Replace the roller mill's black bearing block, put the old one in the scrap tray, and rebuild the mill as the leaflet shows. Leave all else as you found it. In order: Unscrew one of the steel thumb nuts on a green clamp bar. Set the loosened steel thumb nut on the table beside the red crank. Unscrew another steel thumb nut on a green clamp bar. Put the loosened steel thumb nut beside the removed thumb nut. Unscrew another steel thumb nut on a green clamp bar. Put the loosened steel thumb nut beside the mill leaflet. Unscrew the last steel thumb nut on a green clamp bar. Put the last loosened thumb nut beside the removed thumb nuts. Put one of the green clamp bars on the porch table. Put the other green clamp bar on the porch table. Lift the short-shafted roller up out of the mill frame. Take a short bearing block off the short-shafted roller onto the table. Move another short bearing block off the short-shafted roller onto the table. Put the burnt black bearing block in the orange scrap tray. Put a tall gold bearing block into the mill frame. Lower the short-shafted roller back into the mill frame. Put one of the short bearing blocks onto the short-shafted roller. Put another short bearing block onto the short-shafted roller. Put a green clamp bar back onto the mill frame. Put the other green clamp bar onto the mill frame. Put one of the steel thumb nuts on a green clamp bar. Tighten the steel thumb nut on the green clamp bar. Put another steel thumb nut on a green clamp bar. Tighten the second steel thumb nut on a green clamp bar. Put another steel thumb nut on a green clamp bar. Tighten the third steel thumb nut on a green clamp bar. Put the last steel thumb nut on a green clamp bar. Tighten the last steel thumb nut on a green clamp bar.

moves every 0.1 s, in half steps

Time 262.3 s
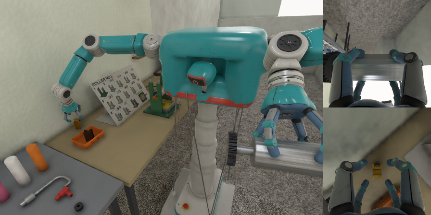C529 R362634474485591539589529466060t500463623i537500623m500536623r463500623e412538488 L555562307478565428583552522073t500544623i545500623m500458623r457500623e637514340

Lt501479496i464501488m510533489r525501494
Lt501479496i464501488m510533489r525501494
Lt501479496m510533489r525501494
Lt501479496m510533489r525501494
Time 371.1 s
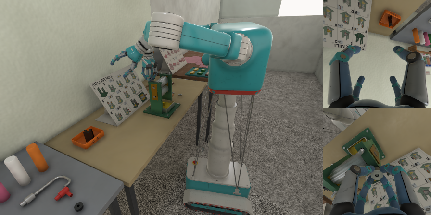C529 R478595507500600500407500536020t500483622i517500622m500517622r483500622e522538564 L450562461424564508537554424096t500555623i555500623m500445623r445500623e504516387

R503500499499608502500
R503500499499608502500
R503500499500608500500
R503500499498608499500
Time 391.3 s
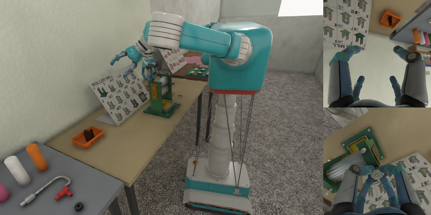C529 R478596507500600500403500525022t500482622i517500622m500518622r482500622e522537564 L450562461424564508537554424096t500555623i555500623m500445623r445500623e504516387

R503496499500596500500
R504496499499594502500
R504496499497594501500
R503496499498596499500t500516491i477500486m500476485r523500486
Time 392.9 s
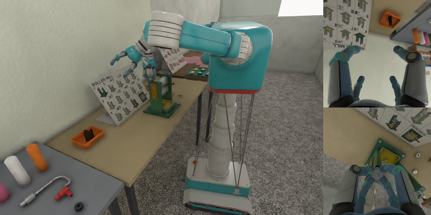C529 R478596507500600500573500569020t500483622i517500622m500517622r483500622e522537564 L450562461424564508537554424096t500555623i555500623m500445623r445500623e504516387

R503496499500554500500
R503496499499542502500
R503496499499528502500
R503496499500522500500
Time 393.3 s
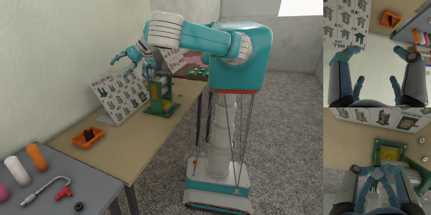C529 R478596507500600500589500545020t500483622i517500622m500517622r484500621e522536564 L450562461424564508537554424096t500555623i555500623m500445623r445500623e504516387

R503496499500520500500
R503496499500520500500
R503496499500520500500
R503498499500496500500
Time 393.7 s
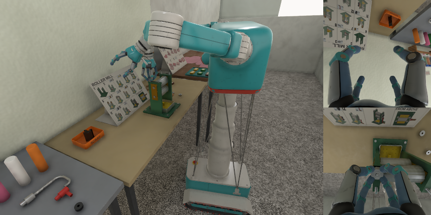C529 R478596507500600500595500531020t500483622i517500622m500516622r484500621e522536564 L450562461424564508537554424096t500555623i555500623m500445623r445500623e504516387

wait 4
Rt500513493i480500489m500480489r518500490
Rt500504498i494500497m500494497r506500497
Rt500499500i501500500m500501500r499500500
Rt500498500i502500500m500502500r498500500
Rt500497500i503500500m500503500r497500500
Rt500496500i504500500m500505500r496500500
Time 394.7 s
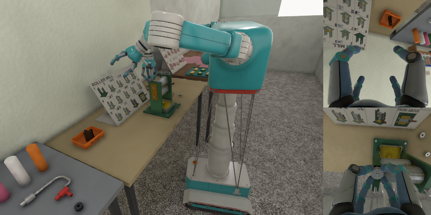C529 R478596507500600500593500536025t500480622i520500622m500519622r481500622e522536564 L450562461424564508537554424096t500555623i555500623m500445623r445500623e504516387

R502498501t500494500i506500500m500507500r494500500
Rt500495501m500506501r494500501
Ri504500501
Rt500498501r497500501
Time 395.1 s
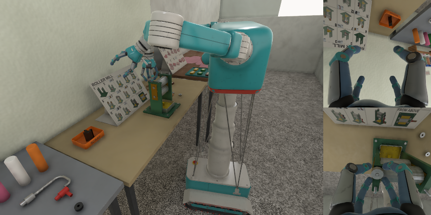C529 R478596507500600500593500536039t500474623i526500623m500526623r474500623e522536564 L450562461424564508537554424096t500555623i555500623m500445623r445500623e504516387

hold
hold
R502480501
R503462503500498500500
R504456514500486500500
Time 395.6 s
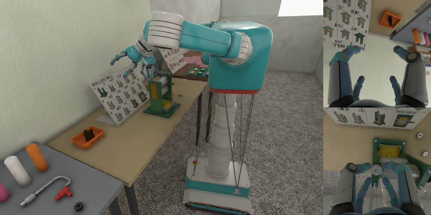C529 R478592507500600500593500536039t500474623i527500623m500526623r474500623e522534564 L450562461424564508537554424096t500555623i555500623m500445623r445500623e504516387

R505462529500472500500
R507478551500466500500
R508492568500464500500t500499500i501500500m500501500r499500500
R509500576500462500500
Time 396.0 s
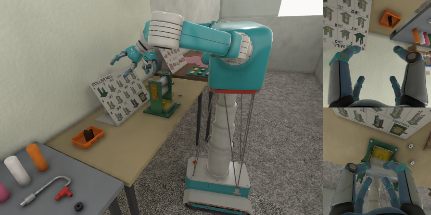C529 R479587520500600500580500560040t500473623i527500623m500526623r474500623e523532574 L450562461424564508537554424096t500555623i555500623m500445623r445500623e504516387

R509500576502462501500
R510502575502464501500
R510500575500464500500
R509500576501462498500
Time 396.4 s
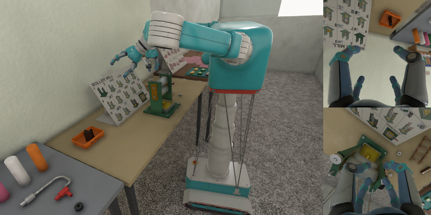C529 R481588536499600500561500580041t500473623i527500623m500527623r473500623e528532589 L450562461424564508537554424096t500555623i555500623m500445623r445500623e504516387

R507500576501462498500
R508502574500464500500
R508502574500464500500
R508506572500462500500
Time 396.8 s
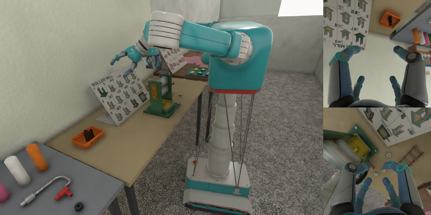C529 R483589552500600500536500593041t500473623i527500623m500527623r473500623e534533601 L450562461424564508537554424096t500555623i555500623m500445623r445500623e504516387

R509514564500462500500
R507522555502464501500
R505530550503464499500
R504540541501462498500
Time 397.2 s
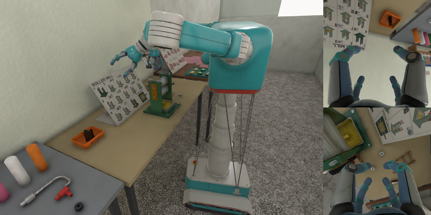C529 R484595564500600500509500600041t500473623i527500623m500527623r473500623e540535609 L450562461424564508537554424096t500555623i555500623m500445623r445500623e504516387

R504548533500462500500
R505556525500462500500
R503564518500464500500
R502570513500464500500
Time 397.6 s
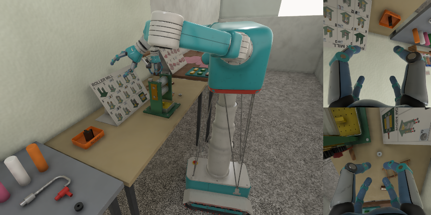C529 R485608569500600500482500598041t500473623i527500623m500527623r473500623e542542611 L450562461424564508537554424096t500555623i555500623m500445623r445500623e504516387

R501572511500464500500
R501574509499462502500
R501574509499462502500
R501572509500462500500
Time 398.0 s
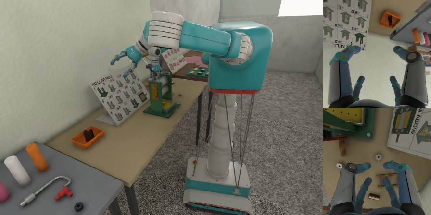C529 R485624572500600500455500589041t500473623i527500623m500527623r473500623e542550611 L450562461424564508537554424096t500555623i555500623m500445623r445500623e504516387

R500570506500464500500
R500570506502464501500
R503570505499464502500
R501564504499468502500
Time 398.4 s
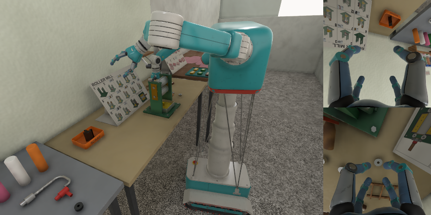C529 R485640573500600500433500574041t500473623i527500623m500527623r473500623e542558608 L450562461424564508537554424096t500555623i555500623m500445623r445500623e504516387

R501560504500472500500
R499542502500480500500
R502526501500488500500
R503510499
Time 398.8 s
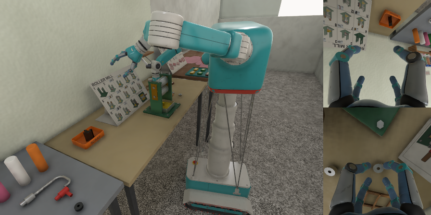C529 R485648574500600500423500564041t500473623i527500623m500527623r473500623e542563606 L450562461424564508537554424096t500555623i555500623m500445623r445500623e504516387

R503502499
hold
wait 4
R502496501
hold
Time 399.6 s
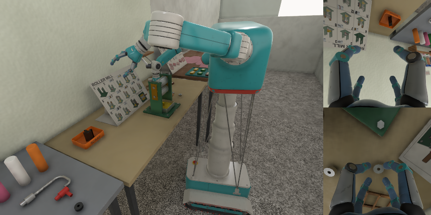C529 R485648574500600500424500565041t500473623i527500623m500527623r473500623e542564606 L450562461424564508537554424096t500555623i555500623m500445623r445500623e504516387

hold
hold
R498510499t500502499i496500499m500497499r502500499
R498522499t500507498i490500497m500490497r509500497
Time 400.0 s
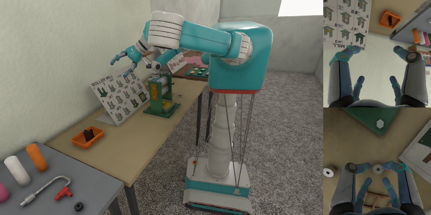C529 R485650574500600500424500565038t500474623i526500623m500526623r474500622e541564605 L450562461424564508537554424096t500555623i555500623m500445623r445500623e504516387

R498526499t500503499i496500499m500496499r503500499
R498522499t500506498i491500497m500491497r509500498
R498512499t500498501i504500501m500504501r497500502
Rm500505502
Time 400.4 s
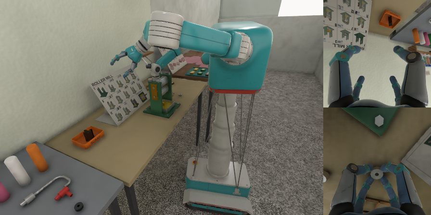C529 R484654574500600500424500565030t500478622i521500621m500521621r479500622e541567603 L450562461424564508537554424096t500555623i555500623m500445623r445500623e504516387

Ri506500502
Rt500502501i498500501m500498501r502500501
Rt500504500r504500500
Rt500504500m500495500r505500500
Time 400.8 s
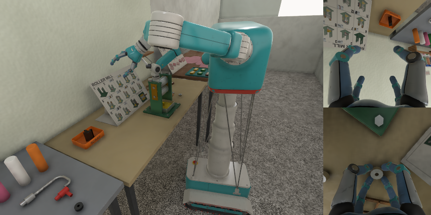C529 R484654574500600500424500565031t500478623i522500623m500522623r478500623e541567603 L450562461424564508537554424096t500555623i555500623m500445623r445500623e504516387

Rt500505500i495500500m500495500r505500500
Rt500502500i498500500m500498500r502500500
Rt500504499i494500498m500494498r506500498
Rt500507497i489500495m500489495r511500495
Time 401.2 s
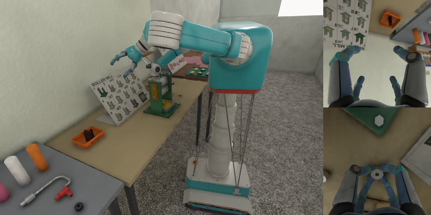C529 R484654574500600500424500565023t500481623i518500623m500518623r482500623e541567603 L450562461424564508537554424096t500555623i555500623m500445623r445500623e504516387

Rt500509495i487500493m500486493r514500493
Ri488500494
Rt500508496m500488494
hold
hold
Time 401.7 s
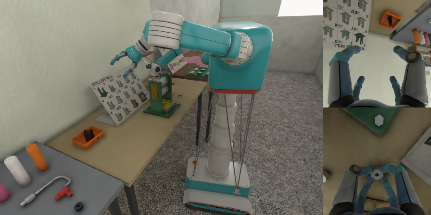C529 R484654574500600500424500565021t500482622i517500622m500517622r483500622e541567603 L450562461424564508537554424096t500555623i555500623m500445623r445500623e504516387

R503480499500496500500
R503458499502492501500
R503426499501480503500
R503404497500470500500
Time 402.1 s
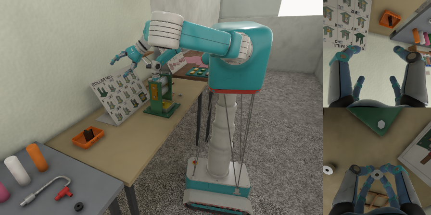C529 R484646573500600500419499559021t500482622i517500622m500517622r483500622e541562606 L450562461424564508537554424096t500555623i555500623m500445623r445500623e504516387

R504392495500464500500
R505392491500462500500t500509496i487500494m500486493r514500493
R504390489500462500500
R505390485503462499500t500510495i486500493r515500492
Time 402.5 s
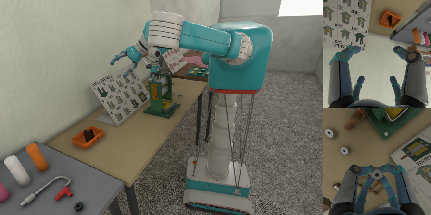C529 R484625572499600500407499538021t500482622i517500622m500517622r483500622e542549611 L450562461424564508537554424096t500555623i555500623m500445623r445500623e504516387

R506390483503462499500i485500493m500485492r516500492
R506390481500462500500
R505400477500464500500
R507412466501464498500
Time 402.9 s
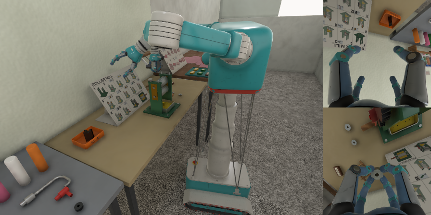C529 R485600567499600500400499507021t500483622i517500622m500517622r483500622e542537611 L450562461424564508537554424096t500555623i555500623m500445623r445500623e504516387

R508430450501462498500
R509446434500462500500
R510464417502462501500
R512478405502462501500e465484447
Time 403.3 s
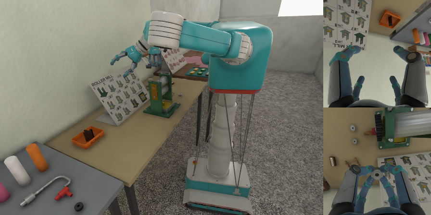C529 R486588556500600500402500482021t500483622i517500622m500517622r483500622e537531605 L450562461424564508537554424096t500555623i555500623m500445623r445500623e504516387

R513488395500462500500
R512494390500464500500
R512496390500464500500
R514496391500462500500
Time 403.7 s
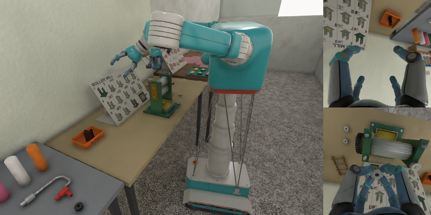C529 R488586533500600500410500455021t500483622i517500622m500517622r483500622e528530590 L450562461424564508537554424096t500555623i555500623m500445623r445500623e504516387

R514494391500462500500
R512494390500462500500
R512496405500468500500
R510498423500472500500
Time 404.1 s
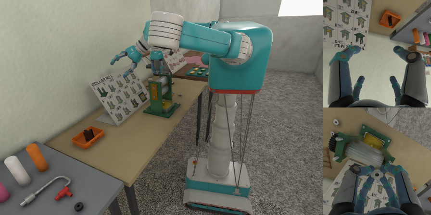C529 R490585508500600500428500431021t500483622i517500622m500517622r483500622e523530571 L450562461424564508537554424096t500555623i555500623m500445623r445500623e504516387

R508502450500482500500
R505504472499492502500
R502504488
hold
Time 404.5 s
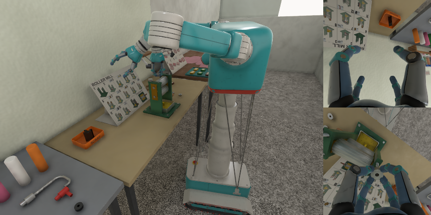C529 R490586500499600500434500425021t500483622i517500622m500517622r483500622e522531564 L450562461424564508537554424096t500555623i555500623m500445623r445500623e504516387

hold
hold
hold
R504500501
R504504499
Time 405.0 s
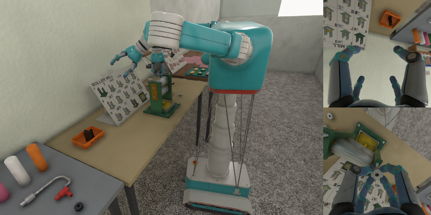C529 R491587500499600500434500425021t500483622i517500622m500517622r483500622e522531565 L450562461424564508537554424096t500555623i555500623m500445623r445500623e504516387

R503506499
R503508499
R502510501
R502510501
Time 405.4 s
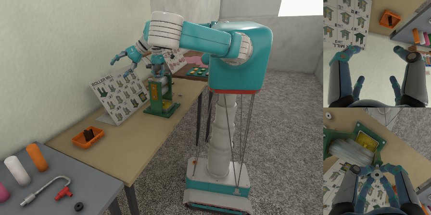C529 R491589500499600500434500425021t500483622i517500622m500517622r483500622e522532565 L450562461424564508537554424096t500555623i555500623m500445623r445500623e504516387

R503510499
R503510499t500511495i485499493m500485493r516499492
R502508501i485499493r516499492
R502504501i485499493r516499492
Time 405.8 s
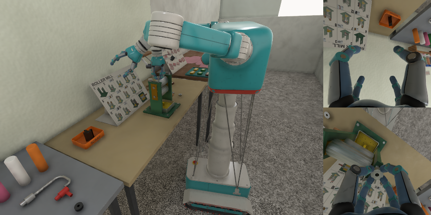C529 R491591500499600500434500425021t500483622i517500622m500517622r483500622e522534565 L450562461424564508537554424096t500555623i555500623m500445623r445500623e504516387

R502502501i485499493r516499492
R503502499i485499493r516499492
R503504499i485499493r516499492
R503504499i485499493r516499492
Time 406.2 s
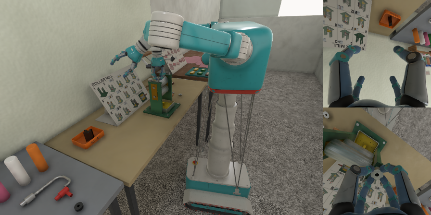C529 R491592500499600500434500425021t500483622i517500622m500517622r483500622e522534565 L450562461424564508537554424096t500555623i555500623m500445623r445500623e504516387

R502506501i485499493r516499492
R500506500i485499493r516499492
R500506500i485499493r516499492
R503508499i485499493r516499492
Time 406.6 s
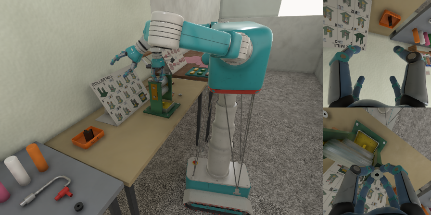C529 R491594500499600500434500425021t500483622i517500622m500517622r483500622e522535565 L450562461424564508537554424096t500555623i555500623m500445623r445500623e504516387

R503508499i485499493r516499492
R502506501i485499492r516499492
Ri485499492r517499491
Rt500511494i484499492m500484492r517499491
Ri484498492r518499491
Ri484498492r517498491
R503502499i484498492r517498491
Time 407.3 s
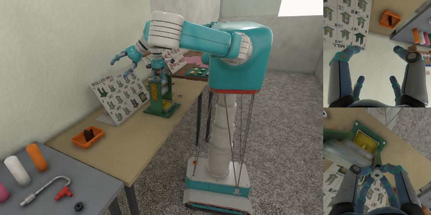C529 R491595500499600500434500425020t500483622i517500622m500517622r483500622e522536565 L450562461424564508537554424096t500555623i555500623m500445623r445500623e504516387

R503502499500522500500i484498492r517498491
R502502501498566499500i484498492r518498491
R503502499498598499500i484498492r518498491
R503502499500608500500i484498492r517498491
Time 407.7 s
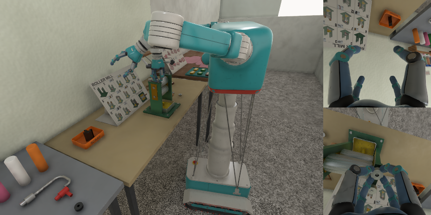C529 R491595500500600500410500457021t500483622i517500622m500517622r483500622e522536565 L450562461424564508537554424096t500555623i555500623m500445623r445500623e504516387

R503502499500608500500i484498492r518498491
R503502499498608499500i484498492r518498491
R503502499497610501500i484498492r518498490
R503502499499610502500i484498492m499483491r518498490
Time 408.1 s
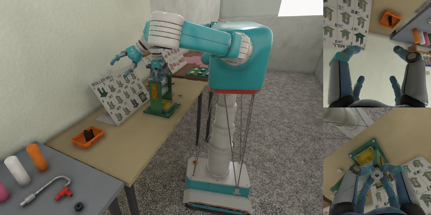C529 R491595500500600500406500535020t500483622i517500622m500517622r483500622e522535565 L450562461424564508537554424096t500555623i555500623m500445623r445500623e504516387

R503502499500608500500i484498492m499483491r518498490
R503502499498608499500i484498492r517498491
R503502499498610499500i484498492r517498491
R503502499500610500500i484498492m499483491r517498491
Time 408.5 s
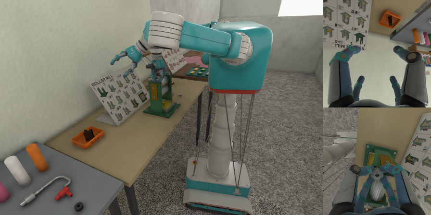C529 R491595500500600500459500591020t500483622i517500622m500517622r483500622e522534564 L450562461424564508537554424096t500555623i555500623m500445623r445500623e504516387

R503502499499610502500i484498492m499483492r517498491
R503502499499610502500i484498492m499483492r517498491
R503502499498610499500i484498492m499483491r517498491
R503502499498610499500i484498492m499483491r517498491
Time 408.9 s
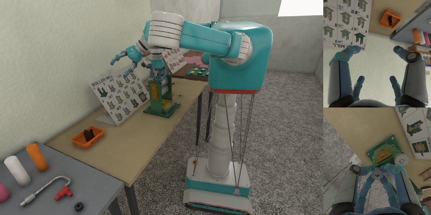C529 R491595500500600500538500593020t500483622i517500622m500517622r483500622e522533564 L450562461424564508537554424096t500555623i555500623m500445623r445500623e504516387

R503502499500608500500i484498492m499483491r517498491
R503502499500608500500i484498492m499483491r517498491
R503502499499610502500i484498492m499484491r517498491
R503502499499610502500i484498492m499484491r517498491
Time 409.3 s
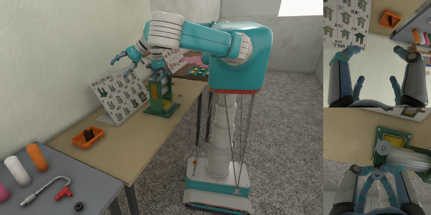C529 R491595500500600500593500538020t500483622i517500622m500517622r483500622e522532564 L450562461424564508537554424096t500555623i555500623m500445623r445500623e504516387

R503502499500610500500i484498492m499484492r517498491
R502502501498610499500i484498492m499484492r517498491
R502504501498610499500i484498492m499484492r517498491
R503504499500608500500i484498492m499484492r517498491
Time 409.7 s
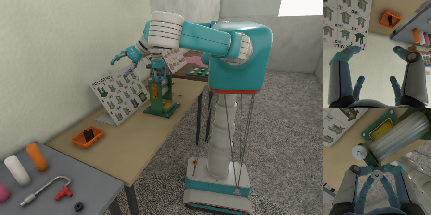C529 R491595500500600500591500460020t500483622i517500622m500517622r483500622e522531564 L450562461424564508537554424096t500555623i555500623m500445623r445500623e504516387

R503502499500608500500i484498492m499484492r517498491
R502502501500610500500i484498492m499484492r517498491
R504504501500610500500i484498492m499484492r517498491
R504504501500610500500i484498492m499484492r517498491
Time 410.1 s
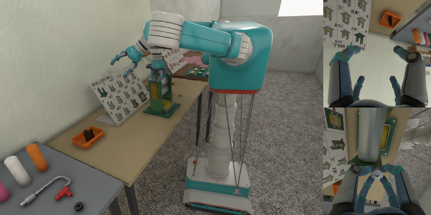C529 R490595500500600500535500406020t500483622i517500622m500517622r483500622e522529563 L450562461424564508537554424096t500555623i555500623m500445623r445500623e504516387

R504504501500586500500t500506497i492499496m499492496r509499496
R504504501500544500500t500501500i500500501m500499500r501500500
R504502499500514500500t500498500i501500500m500501500r499500500
R504500501t500497500i503500500m500502500r498500500
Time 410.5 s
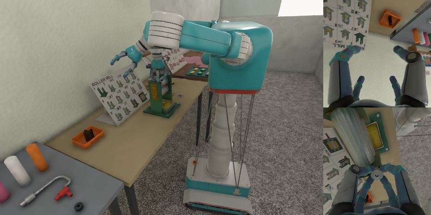C529 R491595500500600500496500400023t500481622i518500623m500518622r481500623e522528563 L450562461424564508537554424096t500555623i555500623m500445623r445500623e504516387

R502498501500476500500t500496500i504500500m500503500r497500500
R502498501500432500500t500494500i506500500m500507500r494500500
R503498499502400501500i506500500r494500500
R503498499502392501500t500496501i505500501m500505501
